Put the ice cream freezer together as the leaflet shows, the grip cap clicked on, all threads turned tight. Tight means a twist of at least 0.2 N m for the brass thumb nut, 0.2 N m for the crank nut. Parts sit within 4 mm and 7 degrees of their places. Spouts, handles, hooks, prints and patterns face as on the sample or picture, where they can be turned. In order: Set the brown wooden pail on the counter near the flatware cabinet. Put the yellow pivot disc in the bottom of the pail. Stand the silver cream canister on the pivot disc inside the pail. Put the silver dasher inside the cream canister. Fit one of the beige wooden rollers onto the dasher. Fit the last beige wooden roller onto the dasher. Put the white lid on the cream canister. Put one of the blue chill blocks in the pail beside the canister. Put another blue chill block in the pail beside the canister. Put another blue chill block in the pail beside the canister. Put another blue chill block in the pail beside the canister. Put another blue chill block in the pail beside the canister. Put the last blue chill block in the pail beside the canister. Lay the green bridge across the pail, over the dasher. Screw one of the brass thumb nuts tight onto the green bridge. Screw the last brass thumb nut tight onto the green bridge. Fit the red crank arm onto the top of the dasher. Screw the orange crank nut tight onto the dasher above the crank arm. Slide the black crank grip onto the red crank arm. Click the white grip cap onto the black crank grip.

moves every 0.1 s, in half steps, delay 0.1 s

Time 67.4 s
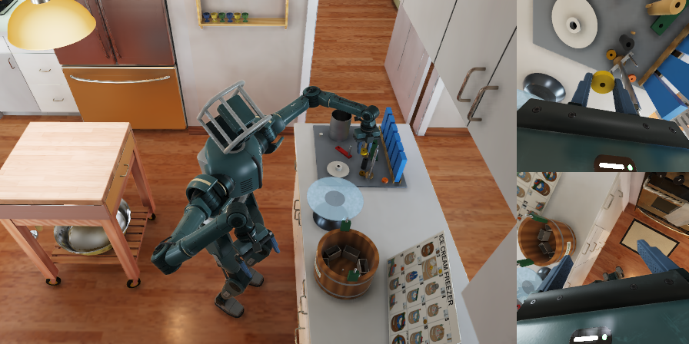C547 R505787414536591479426515435110e427784417 L626832589502600492599499516036e565788640

hold
hold
hold
hold
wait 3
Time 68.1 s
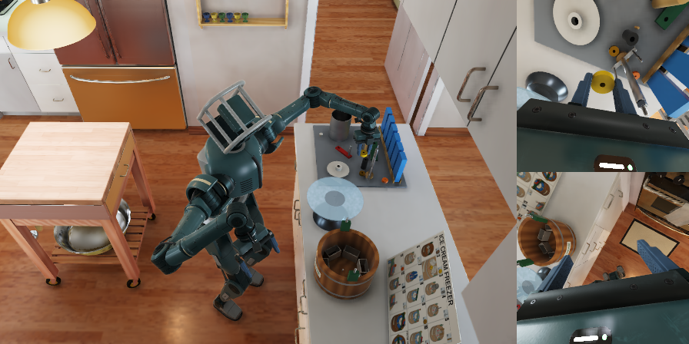C547 R505787414536591479426515435110e427784417 L626832587502600491599500515036e566787639

L502500501 B500499499
B499495495
B497490490
B495484486
L496498498 B494479481
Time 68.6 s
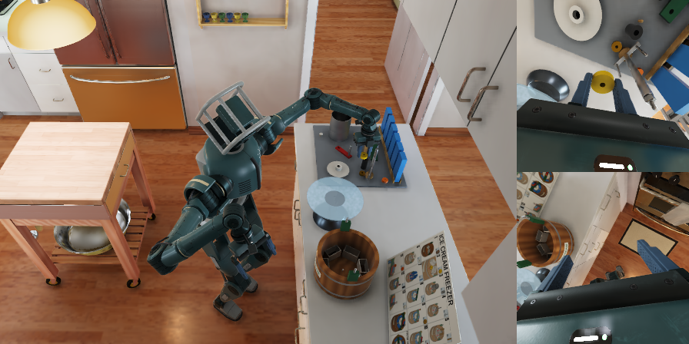C547 R501786412536591478424514436110e424784416 L625832583501600491599500513036e566787636

B493475476
B491471473
B490468471
B490466468
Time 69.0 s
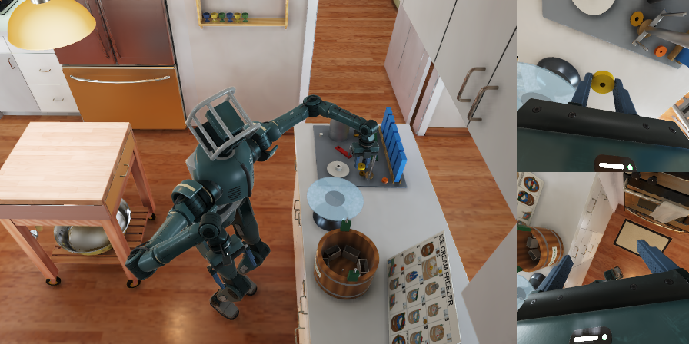C547 R482787402534591476420514442110e407784413 L618832563501600491600500506036e564788622

B490464466
B489463465
B488463465
B489465467
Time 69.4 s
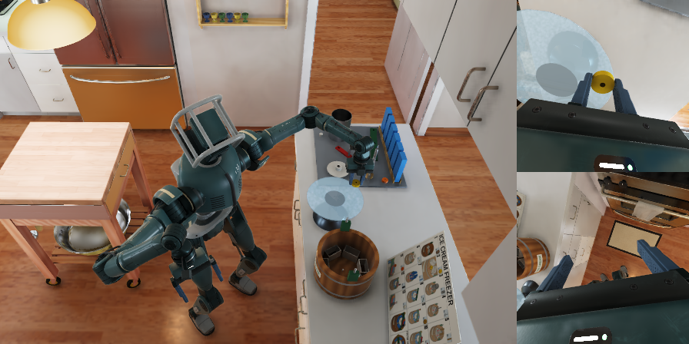C547 R455787390532591472414515450110e383784409 L607832537500600491600500496036e559787601

B490467469
B491470471
B492472473
B493476477
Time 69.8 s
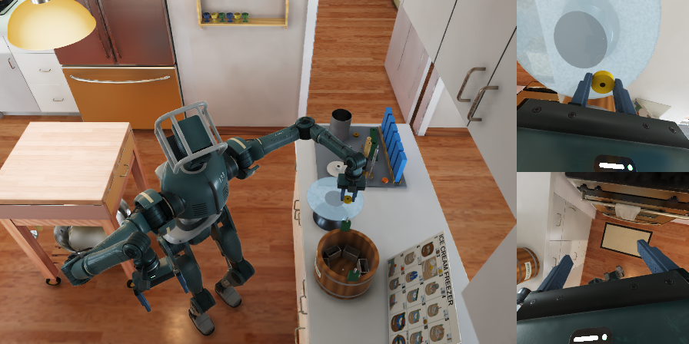C547 R430787382529591469410515459110e358784407 L594832514499600491599500486036e553787582

B494481482
B496485486
B498490491
hold
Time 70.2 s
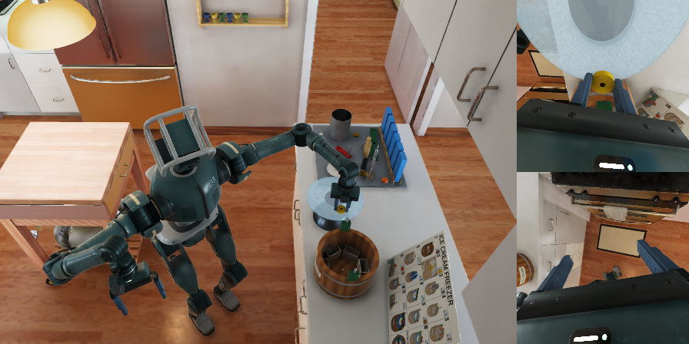C547 R415786379527591468408515463110e344784408 L587832502499600491598500481036e548787571

hold
hold
hold
hold
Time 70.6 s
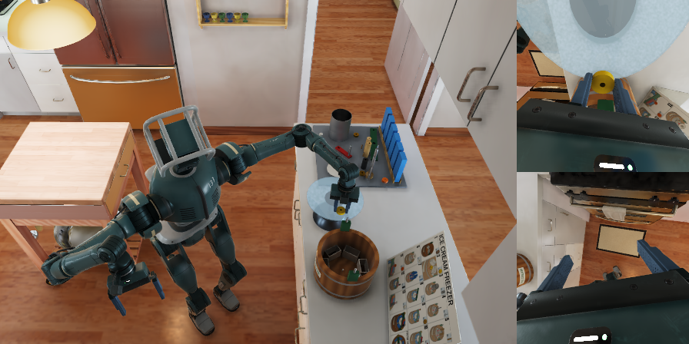C547 R415786379527591468408515463110e342784408 L587832502499600491598500481036e548788570

L496484498
L494466494500502500500
L478446477500510500500
L460438456500520500500
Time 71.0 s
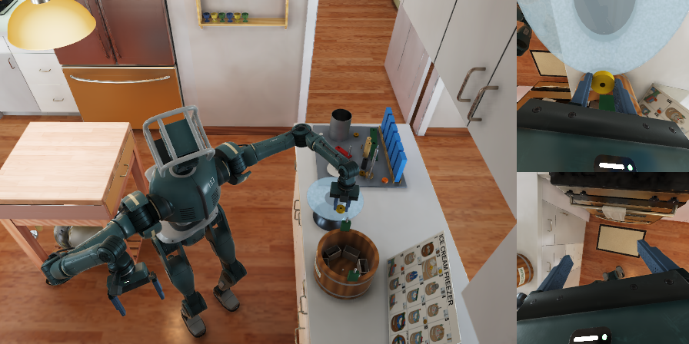C547 R415786379527591468408515463110e342784408 L585827501498600491598500480036e548787570

L446452432500532500500
L446480416500542500500
L460510406501548503500e512476427
L481528401499550502500
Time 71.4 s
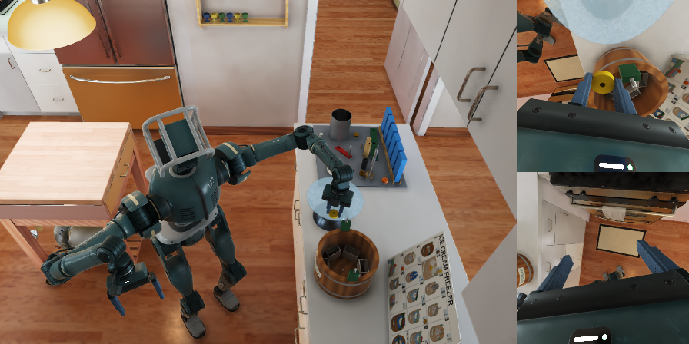C547 R414786379527591468408515464110e342784408 L574820486496600492589500455036e550782561

L508542402499550502500
L528552411499546502500
L546560420497542501500
L556566435497536501500
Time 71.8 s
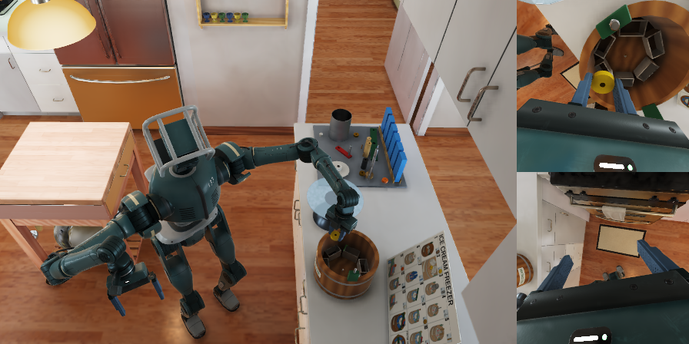C547 R414787378527591468408515464110e342784408 L577829465492600494568501427036e552781540

L556576448498528499500
L547580464498520499500
L531566481498512499500
L515546494
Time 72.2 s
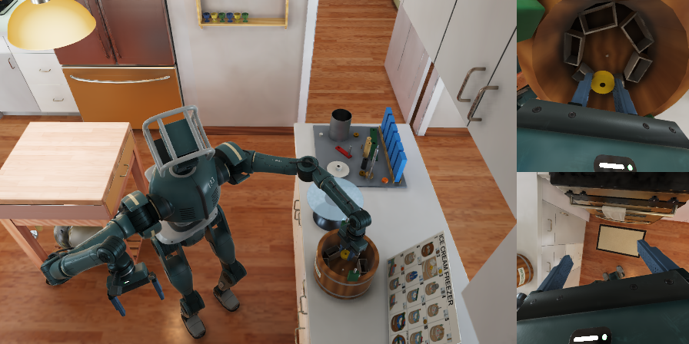C547 R415787378527591468408515464110e342784408 L587845455490599494553500415036e550789522

L506522501
L504508502
hold
hold
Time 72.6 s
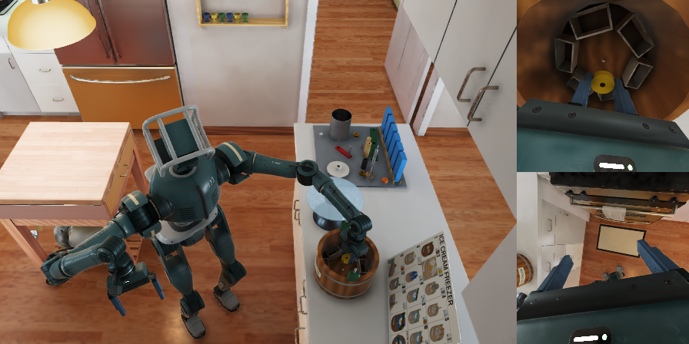C547 R414786379527591468408515464110e342784408 L588849455491599494552500415036e550792519

Le498490499
Le496480498
Le496476495
L498498499e495474493
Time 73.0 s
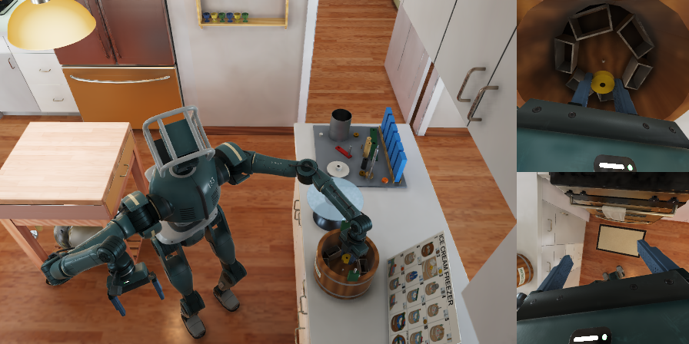C547 R415786379527591468408515463110e342784408 L588849455491599494552500415036e550790519

Le493474492
Le491474491
Le492474489
Le491476488
